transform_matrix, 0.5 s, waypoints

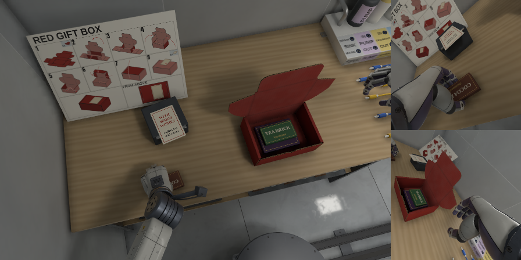R 504 -222 228, 15 12 -98, 78 60 19, 36, tips 15 21 124, 21 72 125, 3 73 125, -12 73 122, -27 75 109. L 447 388 16, 0 0 -100, -99 -12 0, 47, tips 16 -16 124, 21 -78 125, 4 -78 125, -12 -77 122, -27 -74 110. Base. Camera 251 338 921, 36 -9 -93, -23 -97 0
right matrix: -0.614 0.776 0.147 0.504 0.789 0.602 0.120 -0.222 0.004 0.190 -0.982 0.228; gripper: 0.036; thumb: 0.015 0.021 0.124; index: 0.021 0.072 0.125; middle: 0.003 0.073 0.125; ring: -0.012 0.073 0.122; little: -0.027 0.075 0.109
left matrix: 0.122 -0.993 0.002 0.447 -0.993 -0.122 0.000 0.388 0.001 -0.002 -1.000 0.016; gripper: 0.047; thumb: 0.016 -0.016 0.124; index: 0.021 -0.078 0.125; middle: 0.004 -0.078 0.125; ring: -0.012 -0.077 0.122; little: -0.027 -0.074 0.110
base: 0.000 0.000 0.000

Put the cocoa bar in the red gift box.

right matrix: -0.614 0.776 0.147 0.504 0.789 0.602 0.120 -0.222 0.005 0.190 -0.982 0.228; thumb: 0.015 0.022 0.125; middle: 0.003 0.073 0.126
left matrix: 0.065 -0.998 0.005 0.451 -0.998 -0.065 0.000 0.372 0.000 -0.005 -1.000 0.116; gripper: 0.032; thumb: 0.016 -0.033 0.121; index: 0.021 -0.068 0.124; middle: 0.004 -0.073 0.124; ring: -0.012 -0.074 0.121
